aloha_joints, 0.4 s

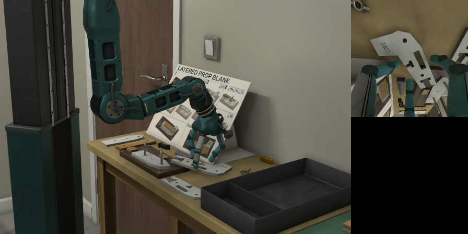R joints -44 -5 108 -3 -70 -162, 299 230 43, -17 5 -99, -87 -47 12, 67, tips 0 -33 152, 51 29 153, -29 17 152. Torso joints 811. Base. Camera 640 -1246 607, -27 92 -27, 96 28 1
[-0.761, -0.083, 1.886, -0.058, -1.221, -2.819, 0.45, 0.000, -0.033, 0.152, 0.051, 0.029, 0.153, -0.029, 0.017, 0.152, 0.811, 0.000, 0.000, 0.000]

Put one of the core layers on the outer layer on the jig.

[-0.766, -0.093, 1.837, -0.055, -1.158, -2.809, 0.45, 0.000, -0.033, 0.152, 0.051, 0.030, 0.153, -0.029, 0.016, 0.152, 0.811, 0.000, 0.000, 0.000]
